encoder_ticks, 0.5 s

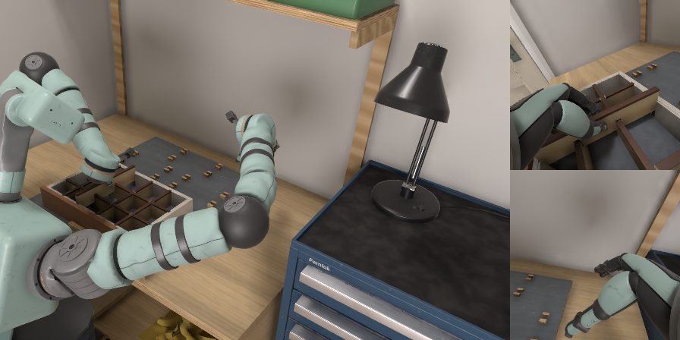R joints 133 84 -97 95 -97 56 -126, 670 -231 224, 15 53 -83, 96 -26 0, 81, tips 13 -11 103, 18 88 105, 3 90 106. L joints 147 38 -105 126 -121 125 -17, 447 99 93, 47 5 -88, 4 -100 -4, 3, tips 12 -32 104, 19 -47 105, 4 -48 105. Torso joints 90. Base. Camera -238 -817 839, 72 46 -52, 58 -81 8
3556,3006,950,3129,940,2685,616,81,13,-11,103,18,88,105,3,90,106,3719,2477,849,3476,674,3472,1859,3,12,-32,104,19,-47,105,4,-48,105,90,0,0,2048

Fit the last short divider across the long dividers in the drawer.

3556,3007,950,3129,940,2685,616,81,12,-11,104,17,90,104,3,90,105,3685,2456,840,3477,655,3458,1897,0,14,-51,96,17,-34,100,4,-40,101,90,0,0,2048
